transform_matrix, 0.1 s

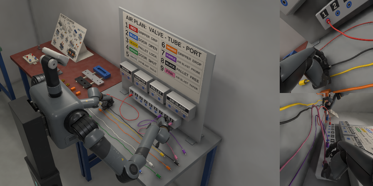R 653 -178 89, 84 6 -54, 6 98 20, 9, tips 18 29 107, 26 64 109, 6 44 73, -13 41 66. L 491 277 -2, 1 -2 -100, -96 -30 -1, 4, tips 17 -30 107, 25 -58 108, 6 -44 74, -13 -40 66. Base. Camera -336 -1164 1485, 47 61 -63, 79 -61 0
right matrix: -0.542 0.055 0.839 0.653 0.194 0.979 0.061 -0.178 -0.818 0.196 -0.541 0.089; gripper: 0.009; thumb: 0.018 0.029 0.107; index: 0.026 0.064 0.109; middle: 0.006 0.044 0.073; ring: -0.013 0.041 0.066
left matrix: 0.296 -0.955 0.011 0.491 -0.955 -0.296 -0.017 0.277 0.019 -0.005 -1.000 -0.002; gripper: 0.004; thumb: 0.017 -0.030 0.107; index: 0.025 -0.058 0.108; middle: 0.006 -0.044 0.074; ring: -0.013 -0.040 0.066
base: 0.000 0.000 0.000

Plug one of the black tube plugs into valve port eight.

right matrix: -0.608 0.104 0.787 0.633 0.216 0.976 0.038 -0.180 -0.764 0.193 -0.615 0.105; gripper: 0.011; thumb: 0.017 0.028 0.108; index: 0.026 0.065 0.109; middle: 0.006 0.044 0.075; ring: -0.013 0.040 0.067
left matrix: 0.297 -0.955 0.008 0.491 -0.955 -0.297 -0.015 0.278 0.016 -0.003 -1.000 -0.007; gripper: 0.000; thumb: 0.018 -0.034 0.106; index: 0.025 -0.055 0.107; middle: 0.006 -0.044 0.071; ring: -0.013 -0.040 0.063
